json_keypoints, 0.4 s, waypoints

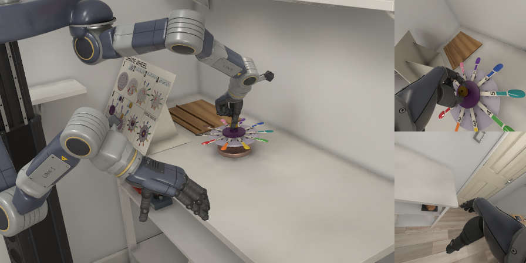R 568 -68 1009, 1 13 -99, 77 63 9, 96, tips 15 -12 123, 21 106 124, 4 106 125, -13 107 122, -28 104 102. L 301 559 904, 0 0 -100, 89 -46 0, 5, tips 4 -33 125, 28 -61 126, 7 -44 70, -10 -42 62, -22 -41 56. Base. Camera 1067 -600 1496, -57 71 -41, 80 60 -7
{"right": {"points": [567.2, -83.6, 1128.2, 523.5, -105.2, 1004.2, 612.8, -31.8, 1014.2], "thumb": [14.9, -12.0, 123.1], "index": [21.1, 105.6, 124.2], "middle": [3.9, 106.3, 125.3], "ring": [-12.6, 106.7, 121.6], "little": [-28.1, 104.4, 102.2]}, "left": {"points": [301.2, 559.7, 1024.4, 312.1, 553.7, 904.4, 290.1, 565.1, 904.4], "thumb": [3.8, -33.0, 124.5], "index": [28.0, -61.4, 126.3], "middle": [6.6, -44.2, 69.6], "ring": [-10.0, -41.7, 62.1], "little": [-21.8, -41.1, 55.7]}, "base": [0.0, 0.0, 0.000]}

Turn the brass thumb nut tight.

{"right": {"points": [567.0, -83.8, 1128.2, 523.5, -105.2, 1004.1, 612.8, -31.9, 1014.3]}, "left": {"points": [300.9, 559.4, 1024.0, 313.3, 552.6, 904.0, 288.2, 565.5, 904.0], "thumb": [-0.1, -29.2, 124.6], "index": [30.4, -64.4, 125.8], "middle": [6.6, -44.2, 69.8], "ring": [-10.0, -41.6, 61.7], "little": [-21.5, -41.1, 55.7]}}
